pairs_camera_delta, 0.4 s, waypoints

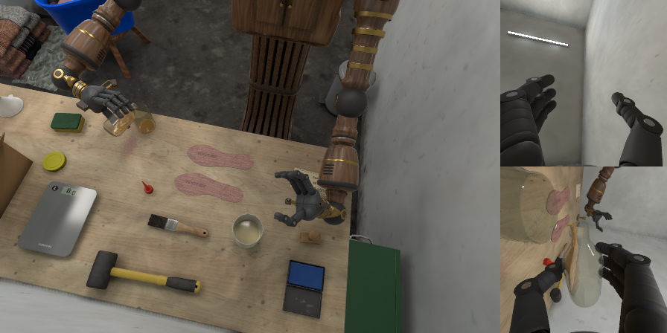R -398 -156 914, 84 54 -6, 28 -52 -81, 48, tips 0 -34 144, 23 26 146, 0 31 146, -23 31 146. L 84 74 739, -73 -29 -61, -18 96 -24, 88, tips 0 54 145, 23 -52 146, 0 -51 147, -23 -52 147. Camera 936, 4 -42 -91

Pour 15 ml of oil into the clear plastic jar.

R: position x=+1 y=+1 z=+0 rotation rx=+0.0 ry=+0.0 rz=-0.1 grip=-15 thumb thumb_x=+0 thumb_y=+19 thumb_z=-5 index index_x=+0 index_y=-10 index_z=-3 middle middle_x=+0 middle_y=-11 middle_z=-2 ring ring_x=+0 ring_y=-13 ring_z=-3 | L: position x=+1 y=+0 z=+0 rotation rx=+0.0 ry=+0.0 rz=-0.1 grip=+1 thumb thumb_x=+0 thumb_y=+0 thumb_z=+0 index index_x=+0 index_y=+0 index_z=+0 middle middle_x=+0 middle_y=+0 middle_z=+0 ring ring_x=+0 ring_y=+0 ring_z=+0
